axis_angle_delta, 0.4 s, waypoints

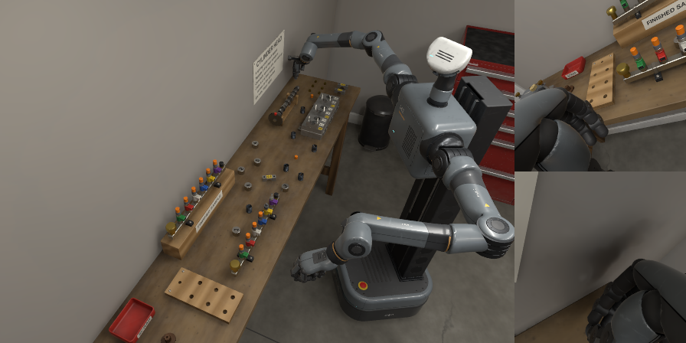R 383 -813 68, 11 0 -99, -5 -100 0, 1, tips 16 37 122, 24 52 123, 6 56 123, -13 42 58. L 560 463 162, 0 0 -100, -100 7 0, 41, tips 17 -18 124, 26 -75 124, 6 -76 125, -13 -40 67. Base. Camera 770 1046 1194, -6 -71 -71, -100 9 0

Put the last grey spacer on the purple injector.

right position: 2.2 8.8 3.9; rotation: 0.02 0.03 1.00 8.9; gripper: 0.0; thumb: 0.3 1.4 -0.5; index: -0.1 -0.6 -0.2; middle: 0.0 -0.5 -0.3; ring: 0.0 0.1 -0.1
left position: 0.0 0.1 0.0; rotation: 0.49 0.58 -0.65 0.2; thumb: 0.0 0.0 0.0; index: 0.0 0.1 0.0; middle: 0.0 0.0 -0.1; ring: 0.0 0.0 0.0
base: 0.0 0.0 0.0
